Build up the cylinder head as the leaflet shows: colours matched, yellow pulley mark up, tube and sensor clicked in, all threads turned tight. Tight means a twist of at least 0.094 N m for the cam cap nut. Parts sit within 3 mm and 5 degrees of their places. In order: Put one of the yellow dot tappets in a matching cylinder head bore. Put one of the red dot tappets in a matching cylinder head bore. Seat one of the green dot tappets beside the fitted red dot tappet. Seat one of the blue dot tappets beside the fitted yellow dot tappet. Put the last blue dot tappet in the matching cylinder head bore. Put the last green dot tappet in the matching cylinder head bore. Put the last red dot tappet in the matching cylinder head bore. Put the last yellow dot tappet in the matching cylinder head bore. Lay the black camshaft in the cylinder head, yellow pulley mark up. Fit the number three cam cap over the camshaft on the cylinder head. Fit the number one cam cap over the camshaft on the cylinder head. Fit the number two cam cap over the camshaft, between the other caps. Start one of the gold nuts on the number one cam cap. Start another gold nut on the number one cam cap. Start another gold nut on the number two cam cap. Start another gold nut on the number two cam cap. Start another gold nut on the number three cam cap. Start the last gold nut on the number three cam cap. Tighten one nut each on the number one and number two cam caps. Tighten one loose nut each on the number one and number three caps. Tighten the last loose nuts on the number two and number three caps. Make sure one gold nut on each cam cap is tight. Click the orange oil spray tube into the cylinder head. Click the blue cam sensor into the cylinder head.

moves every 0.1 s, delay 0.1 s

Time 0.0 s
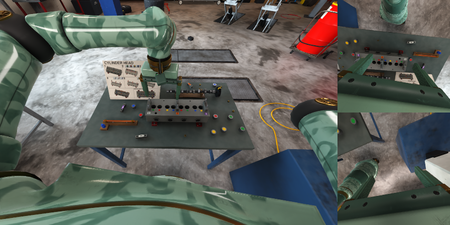C553 R664602270500600500599500485110e595562288 L494583326500600499401500515110e422528315

hold
R500499500
R503496502501500499500
R508491506502500496500
R514484510503500494500e504499498 L500499499
R519477515505500492500e508499496
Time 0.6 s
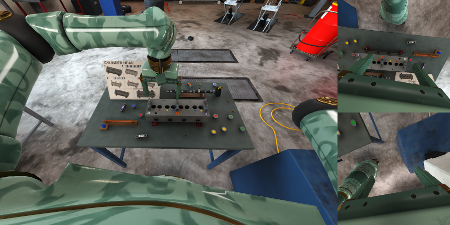C553 R665601271501600501599499485110e595561288 L494583327500600499401500515110e422528315

R522471520506499490500e507497497
R524465525508498488500e508495497
R525458529509498487500e510494496
R524452533509497486500e512493495
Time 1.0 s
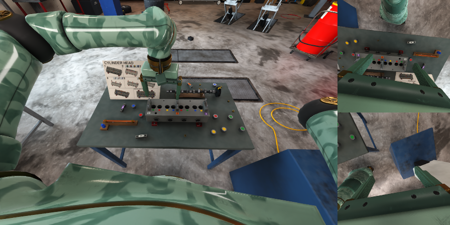C553 R674588279516598509598486486110e598560287 L494583326500600499401500515110e422528315

R521447538510495486500e514494493
R516445542510494486500e513494493
R510445544509492487500e513492493
R502447546508491488500e514492492
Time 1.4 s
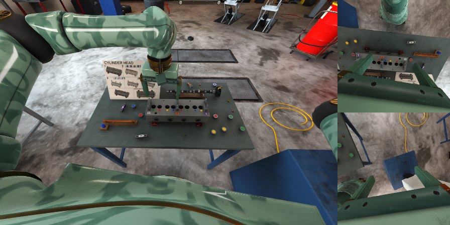C553 R683567294534591523594468488110e604557284 L494583326500600499401500515110e422528315

R495452548507489490500e514492491
R487460548505488493500e514493490
R481468547503487495500e516492489
R477477544500486496500e515492489
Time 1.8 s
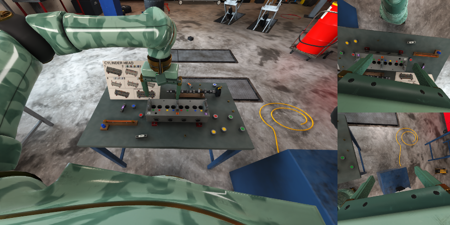C553 R682547314542584535590456498110e610553281 L494583326500600499401500515110e422528315

R474481542497484494500e513490490
R472483540496481492500e511489492
R470486537495478492500e510488491
R470494533493477493500e510487491
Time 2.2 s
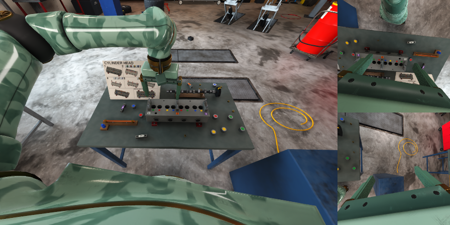C553 R674539330541582540585450516110e615548277 L494583326500600499401500515110e422528315

R471503528492478494500e510488492
R473514522490480496500e509492490
R476522516489482499500e509491491
R481529509488485501500e509491491
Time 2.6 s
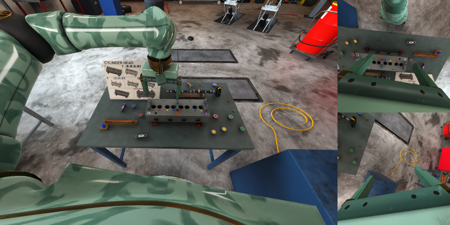C553 R660539344536584542568446550110e618543274 L494583326500600499401500515110e422528315

R485534502487487503500e509491490
R489536496487489504500e509492489
R493538490487492506500e508494489
R497538486488494507500e508495488
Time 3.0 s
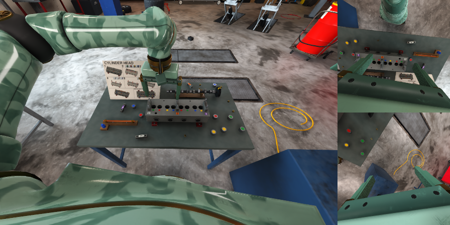C553 R654553346526591531558459571110e622540270 L494583326500600499401500515110e422528315

R500537483489496507500e508496489
R502534480490498507500e507499491
R503532478491500508500e507499491
R504528479492501508500e506496492
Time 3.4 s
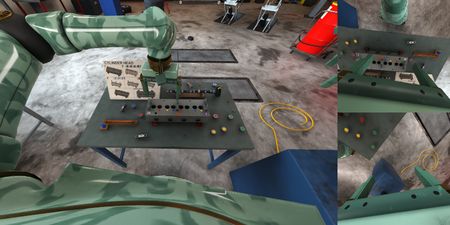C553 R654569340516597516556477579110e625539265 L494583326500600499401500515110e422528315

R505525479493502507500e506496492
R504521480494502506500e505500493
R504518481494502505500e503501493
R504515484495502504500e502500495
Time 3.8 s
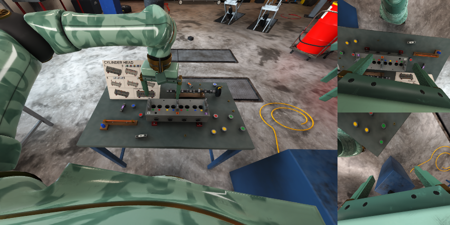C553 R655580331506600506560492580110e628538261 L494582326500600499401500515110e422527315

R504512487497502503500e503500495
R502508491498502503500e502499496
R501505494
hold
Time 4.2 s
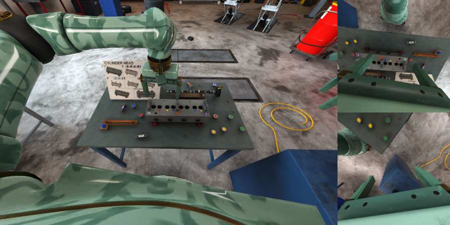C553 R657586327501600501562498579110e629538260 L494583326500600499401500515110e422528315

hold
hold
hold
hold
R500503500e500506501 L499503500e500499500
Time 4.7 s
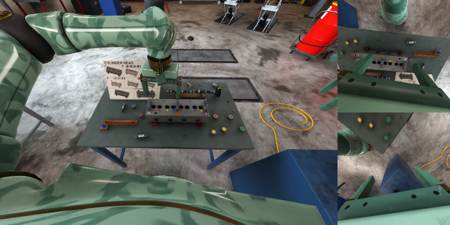C553 R657586326500600500562500578110e629538259 L494583326500600499401500515110e422528315

R500509500e500514502 L499509500e500499499
R500516499e501521502 L500515500e501504499
R499521500e501526501 L500521499e501509499
R500525500e501529501 L500525499e501513500
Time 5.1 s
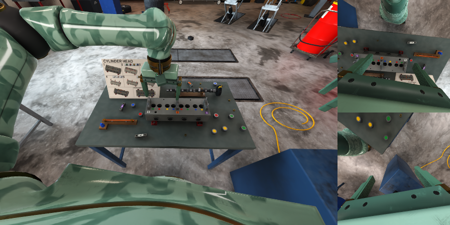C553 R657587325500600500562500578110e629539259 L494583326500600499401500515110e422524314

R500525499e501528500 L500525500e501515501
R500519499e501521500 L500519500e501513501
R500514499e501516501 L500515499e501511500
R499513499499500500500e501515501 L499513499e500510501
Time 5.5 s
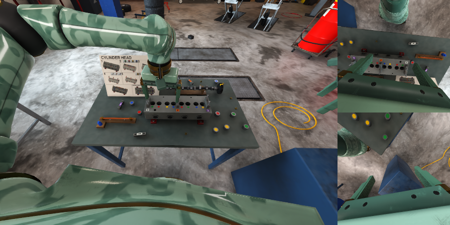C553 R657589324500600500562500578110e629543258 L493586325500600499401500515110e422522314

R499516499e501519501 L499515499e500512501
R499518500e502521501 L500517500e500514501
R500521500e502524500 L500521500e501517502
R500521500e502524500 L500521500e501517502
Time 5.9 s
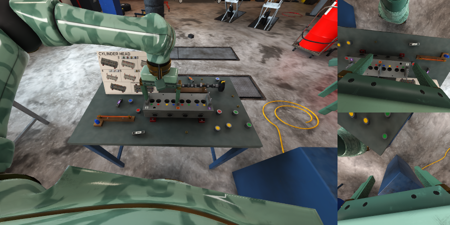C553 R657588323500600499562500578110e630542257 L493585324500600499401500515110e422519313

R500521500e502524500 L500521500e500517502
R499521500e503524500 L500521499e500517503
R500522499e503526499 L499523499e500518503
R500520500e503525499 L500520500e500516503
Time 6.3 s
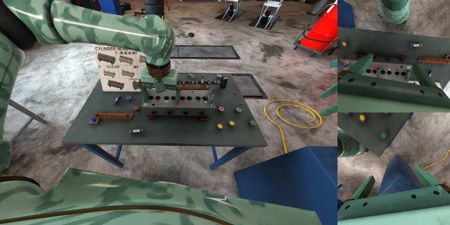C553 R656588321500600499562500578110e630543254 L493585321500600499401500515110e422517312

R500521499e503525500 L500521500e501517503
R499521500e503524499 L500521499e501517503
R500522499e503525499 L500522499e501517503
R500519499e503524499 L500519499e500514503
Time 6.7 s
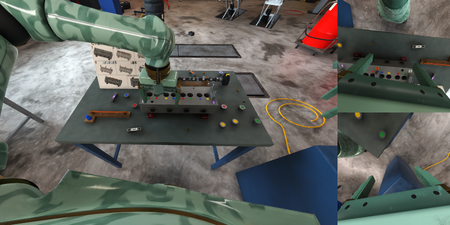C553 R656588318500600499562500578110e631544251 L493585319500600499401500515110e422515310

R500513499e503520499 L500513500e500510501
R500507499e502514500 L499507499e500504500
Le500499499
hold
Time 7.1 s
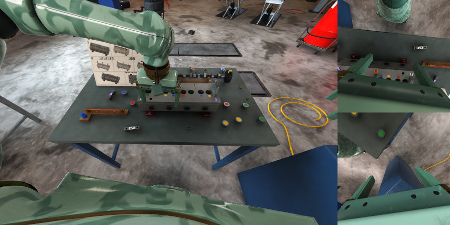C553 R656586315500600499562500578110e632545249 L492582316500600499401500515110e421512308

R499500499
hold
hold
R493504501501498500460 L493500498500504500500
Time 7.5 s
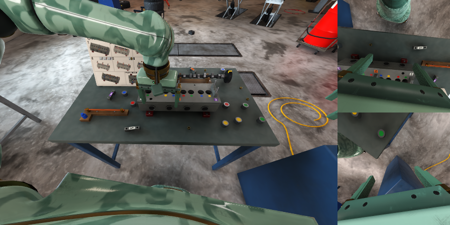C553 R656586315500600499562500578110e632546249 L492582316500600499401500515110e422512309

R484509502501496500460 L483500495500509500500
R472516505500492500460 L469500492500515500500
R461521508500488501479 L458501490500521500500
R455525509500486501500 L451501489500525500500
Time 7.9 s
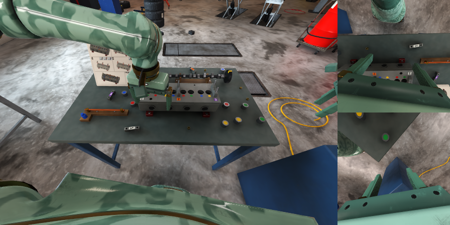C553 R650590317501600500558500582068e632547248 L485582315500600500404500527110e414513307

R453526509500486500500 L449501488500526500500
R453527509500486500500 L448501488500526501500
R454526509500486501500 L448501488500527501500
R454527509500486501500 L448501488500527501500
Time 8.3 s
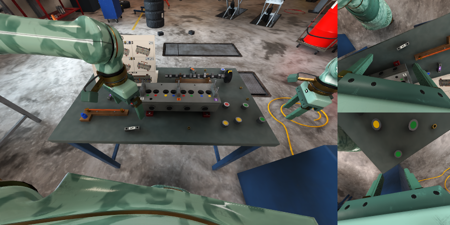C553 R628602321500600500537500593056e631553249 L462583310500600500423500563110e394519297

R454527509501486501500 L448501487500526501500
R453527509501486500500 L448501487500526501500
R454526509500486500500 L449501488500527501500
R457524509500487500500 L452501489499525501500
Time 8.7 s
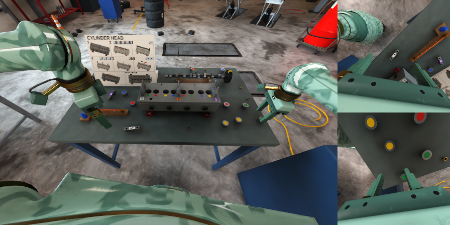C553 R609613326500600500518500598056e627560254 L441583305501600501452500588110e375528280

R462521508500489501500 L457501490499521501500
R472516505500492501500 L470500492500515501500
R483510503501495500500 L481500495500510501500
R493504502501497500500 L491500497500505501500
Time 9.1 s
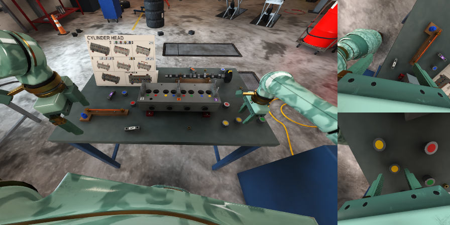C553 R595621329500600500503500600056e621566261 L426583301501600500478500597110e366536261

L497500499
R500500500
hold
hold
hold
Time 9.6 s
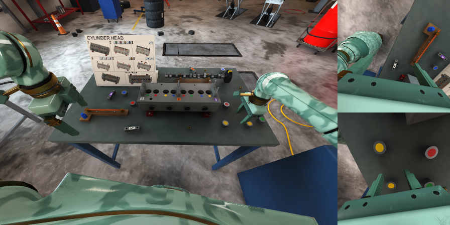C553 R593622329500600501501499600056e620567261 L424583301500600500480500598110e365536259

hold
R506500497
R514500493
R523500489
R528500488
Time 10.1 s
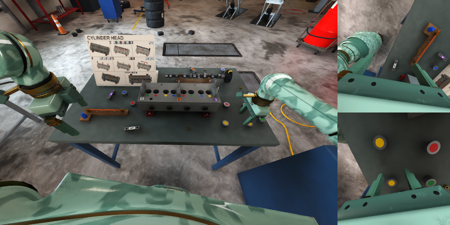C553 R597622327500600501501499600056e621567260 L424584301500600500480500598110e365536259

R524499490499501500500
R516499493
R507500496
R502500498
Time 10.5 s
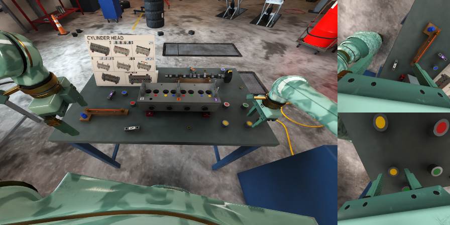C553 R606622324500600500502500600056e625565254 L424583301500600500480500598110e365536259

hold
hold
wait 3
R500507500
R500514500
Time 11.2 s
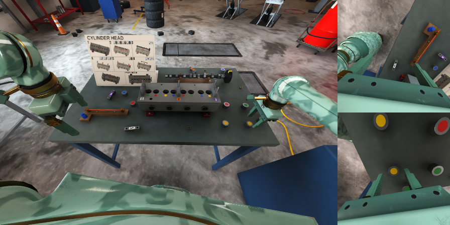C553 R606622324500600500502500600056e625565254 L424583301500600500480500598110e365536259

R499517500
R500514499
R500509499501499500500
hold
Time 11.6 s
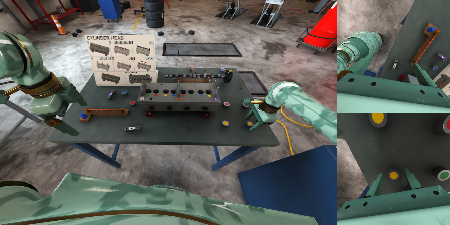C553 R606629324500600500502500600056e624568254 L424583301500600500480500598110e365536259

hold
hold
R500499499500500500460
R500499499500500500460
R500500500500500500460
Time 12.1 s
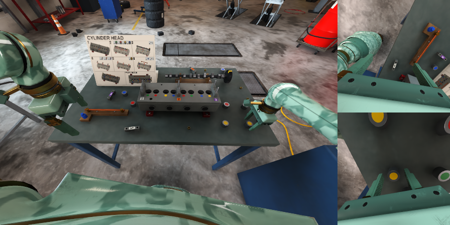C553 R606629324500600500501500600052e624568254 L424584301500600500480500598110e365536259

R500500500500500500490
R499496501500500500490
R497489502500500500490
R490480506
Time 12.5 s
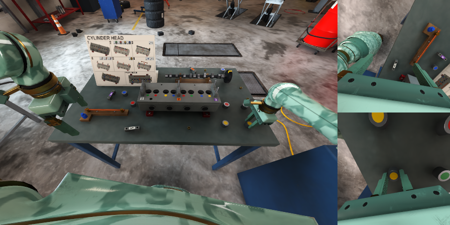C553 R606629324500600500501500600032e624568254 L424584301500600500480500598110e365536259

R480472513
R472466520
R468464523
R467464523
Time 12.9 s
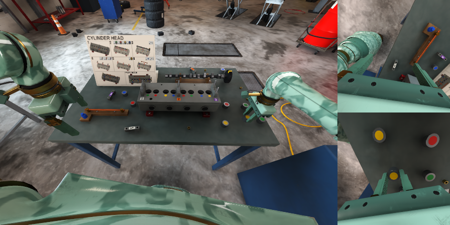C553 R600620328500600501502499600032e622565260 L424583301500600500480500598110e365536259

R468465522
R468464522
R468464523
R467465523500500499500
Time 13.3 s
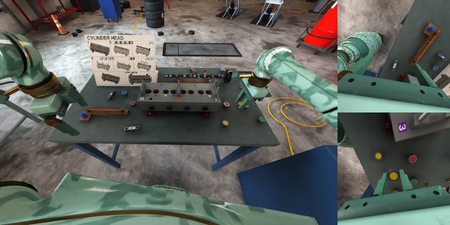C553 R585604338499600500502500600032e614558272 L424583301500600500480500598110e365536259

R466465524
R464470525
R461478527
R460491527
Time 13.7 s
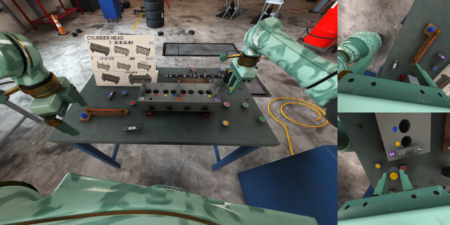C553 R571590349500600500502500600032e602549285 L424583301500600500480500598110e365536259

R459503527
R468518522
R482531512
R494534504
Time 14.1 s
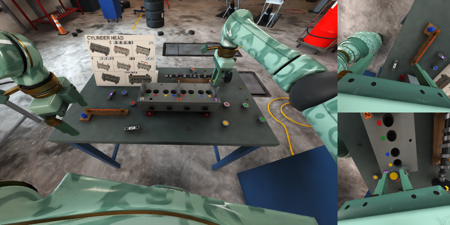C553 R555590359500600499502501600032e583547294 L424584301500600500480500598110e365536259

R500527500
R501514499
R500506499
hold
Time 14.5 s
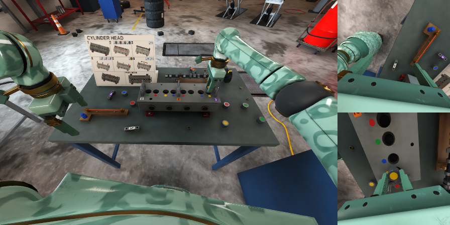C553 R553601360500600500502500600032e580553294 L424583301500600500480500598110e365536259

hold
hold
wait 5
R503500502
R506502504500500501500
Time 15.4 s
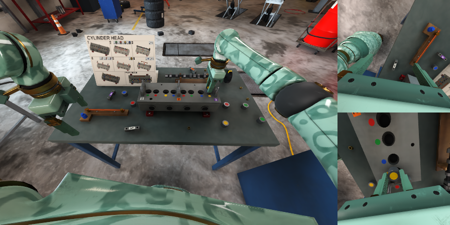C553 R553602360500600500502500600032e581553294 L424584301500600500480500598110e365536259

R506504504
R505507503
R503508501
R501509500
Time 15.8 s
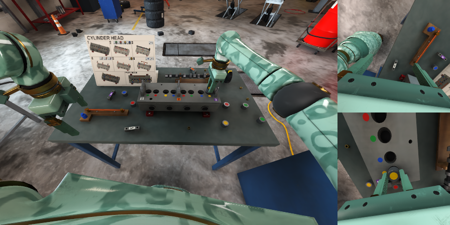C553 R556604362499600500502500600032e580554294 L424584301500600500480500598110e365536259

R500509499
R500509500
R500504500
hold
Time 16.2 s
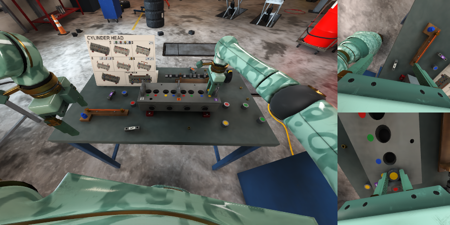C553 R556608362499600500502500600032e579555294 L424584301500600500480500598110e365536259

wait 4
R501499499
hold
hold
R500499499500500500514 L502503506500500500460
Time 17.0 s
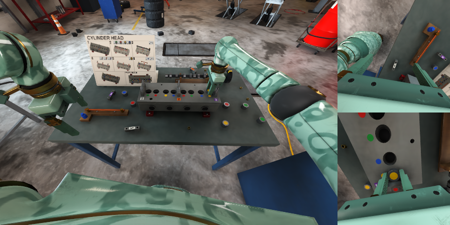C553 R556608362499600500502500600032e579556293 L424584301500600500480500598110e365536259

R500498499 L505509514500500500460
R500492500 L511517526500500500460
R501482500 L514522535500499500482
R501467498 L516526541
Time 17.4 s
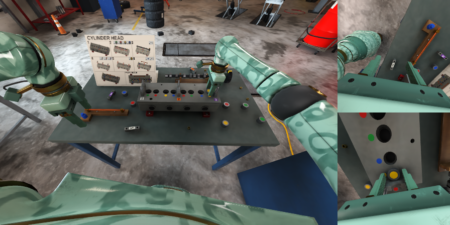C553 R556606362499600500502500600046e580555294 L426587307500600500480500598068e367535265

R503457493 L517527543
R509462479500503500500 L517527543501499500500
R517474463500507499500 L517527544e526503537
R522487453499508499500 L518527543501499500500
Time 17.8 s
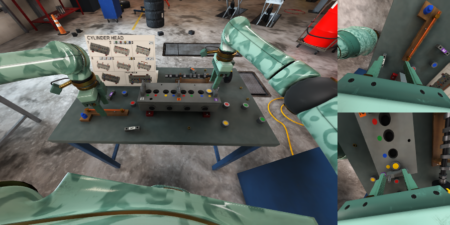C553 R557592358499600501503499600046e587549292 L433599324500600499479501598056e376536281

R523493448499508500505 L518527544
R522496447498508500500 L517528544501499500500
R523496447498509500500 L516527544
R523495448498509500500 L516526540502498500500
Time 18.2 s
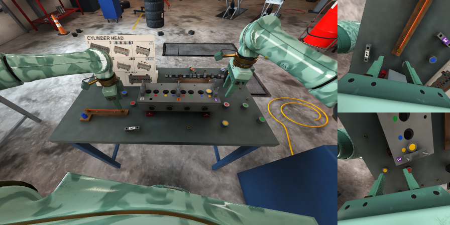C553 R566588339500600502515498599051e608548281 L440611342500600498477501597056e388539296

R523495447498508500500 L514524535
R522495447498508500500 L509519523
R522495447499508500500 L504514512
R523495447499508500500 L501507504
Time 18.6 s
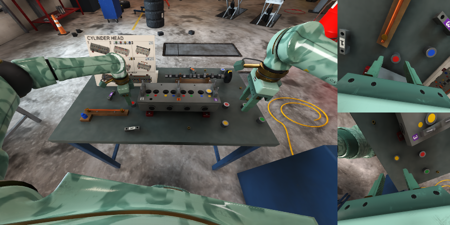C553 R575586317500600501527499596051e623544265 L446621356500600499476501597056e400546304

R522495447499509500500
R523495448498509500500
R522495449498508500500
R521496452499507500500
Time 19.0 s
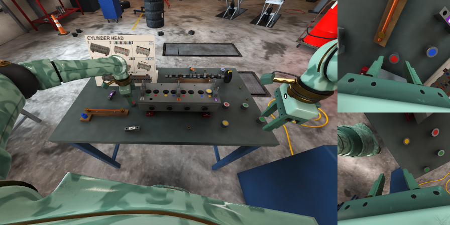C553 R585584296501600501538499592051e634541245 L446623358500600500476500597056e401547305

R518496457499507500500
R513497468499505500500
R508498479499503500500
R504500490499502500500 L500500500
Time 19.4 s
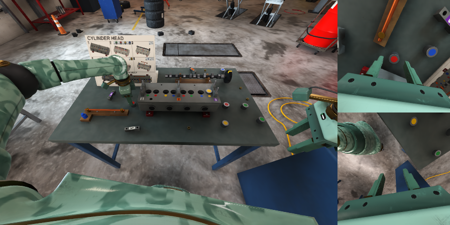C553 R592582279501600501547499588051e638538224 L446623358500600500476500597056e401547305

hold
hold
hold
R500499499 L500503500
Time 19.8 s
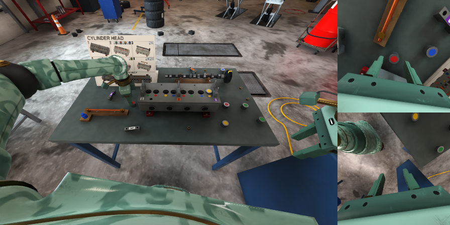C553 R593582277501600500548499588051e638538221 L446623358500600500476500597056e401547305

L501508501
L502513501
L502516501500500499500
L501514501
